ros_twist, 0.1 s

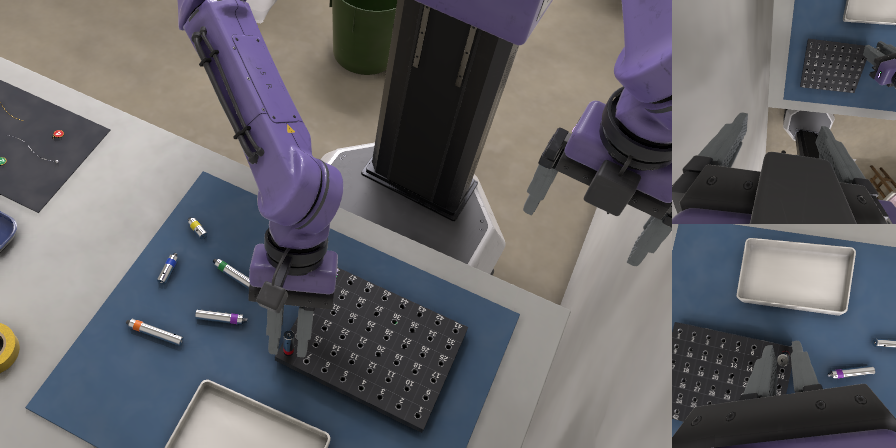R 629 104 53, 38 18 -91, 44 -90 0, 23. L 479 338 319, 0 0 -100, 0 -100 0, 94. Camera 954 305 912, -49 -23 -84, -51 86 6

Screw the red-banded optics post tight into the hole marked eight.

right_twist: {linear: {x: -0.003, y: -0.002, z: 0.000}, angular: {x: 0.01, y: 0.01, z: 1.84}}
right_gripper: {position: 0.023}
left_twist: {linear: {x: 0.000, y: 0.000, z: 0.000}, angular: {x: 0.00, y: 0.00, z: 0.00}}
left_gripper: {position: 0.094}
